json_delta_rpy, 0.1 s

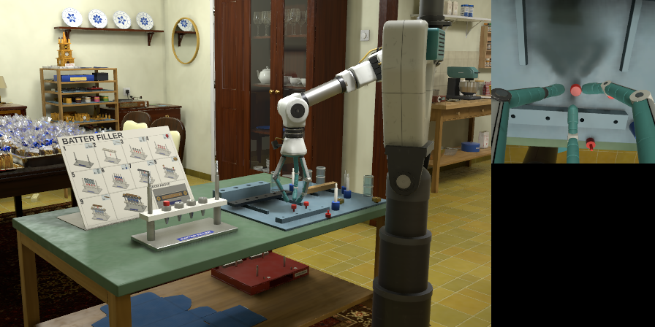R 412 -325 53, -1 0 -100, -76 -64 1, 28, tips 0 -20 199, 18 10 200, -18 10 200. Base. Camera -200 1322 507, 42 -89 -19, -90 -43 0

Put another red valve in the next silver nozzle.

{"arm": {"position": {"x": -0.3, "y": -0.3, "z": -6.2}}}
